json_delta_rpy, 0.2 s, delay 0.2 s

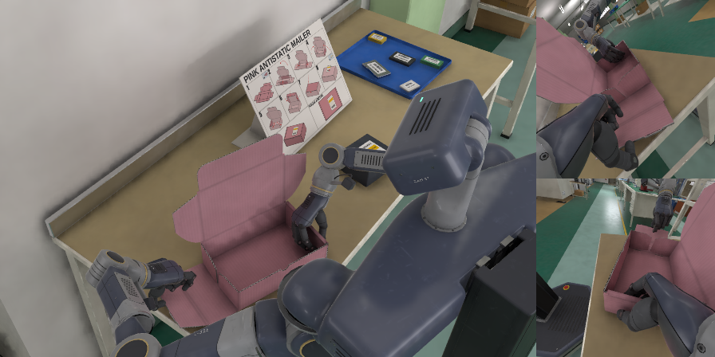R 407 -127 33, -44 5 -89, 20 98 -4, 4, tips 16 36 124, 20 54 123, 5 56 123, -12 58 122, -28 63 109. L 500 246 46, 0 -9 -100, 2 100 -9, 30, tips 16 -15 107, 16 -77 108, 6 -44 74, -10 -40 66, -21 -39 60. Base. Camera -273 619 1241, 55 -47 -69, -64 -76 1

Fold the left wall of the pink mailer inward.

{"right": {"grip": 0.00}, "left": {"position": {"x": -1.8, "y": -15.1, "z": 7.9}, "rotation": {"roll": -1.4, "pitch": -0.2, "yaw": 0.1}, "grip": 0.29, "thumb": {"thumb_x": 0.1, "thumb_y": -1.3, "thumb_z": -0.4}}}
